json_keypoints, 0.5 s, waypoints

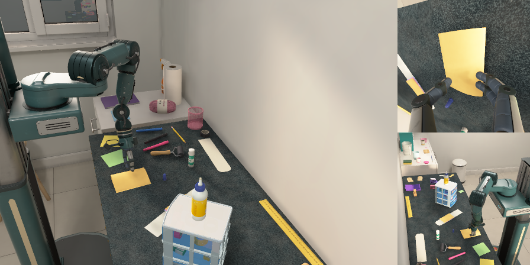R 306 16 49, 2 -39 -92, -4 92 -39, 40, tips 0 -28 122, 10 27 123, -10 27 123. Camera 154 -1012 834, 34 78 -52, 93 -37 4
{"arm": {"points": [303.5, 62.4, 159.3, 307.8, -11.9, 60.5, 305.1, 43.5, 37.0], "thumb": [0.0, -27.8, 122.2], "index": [9.7, 26.9, 122.9], "middle": [-9.7, 26.7, 123.3]}}

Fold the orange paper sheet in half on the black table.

{"arm": {"points": [246.6, 58.1, 142.4, 250.3, -16.5, 43.8, 247.7, 38.8, 20.2], "thumb": [0.0, -27.8, 122.6], "index": [9.7, 26.7, 123.3], "middle": [-9.7, 27.0, 123.3]}}
